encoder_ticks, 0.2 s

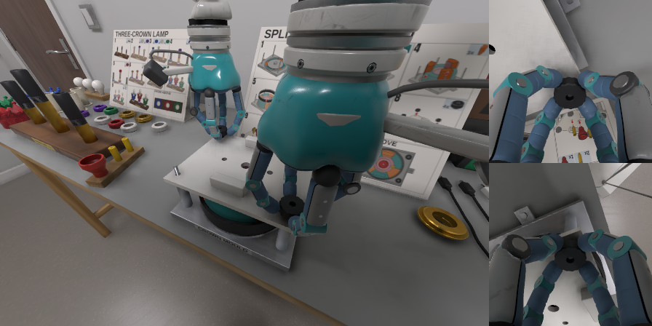R joints 88 31 -86 126 -97 79 -154, 273 -53 107, 0 0 -100, 6 100 0, 25, tips 0 -18 124, 18 0 124, 0 20 124, -20 0 124. L joints 106 26 -111 87 -67 57 153, 457 49 105, 0 -1 -100, 11 99 -1, 25, tips 0 19 124, 19 0 124, 0 -19 124, -19 0 124. Torso joints 495. Base. Head 0 38. Camera 162 0 251, 79 0 -62, 0 -100 0
3049,2400,1070,3478,950,2941,291,25,0,-18,124,18,0,124,0,20,124,-20,0,124,3257,2349,790,3035,1290,2697,3793,25,0,19,124,19,0,124,0,-19,124,-19,0,124,495,0,0,2048,2049,2483

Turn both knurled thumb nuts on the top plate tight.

3034,2399,1083,3477,945,2956,571,8,0,-9,119,4,0,116,0,5,116,-6,0,116,3232,2358,825,3035,1257,2726,3522,7,0,5,116,-1,0,113,0,0,113,-1,0,114,495,0,0,2048,2049,2483
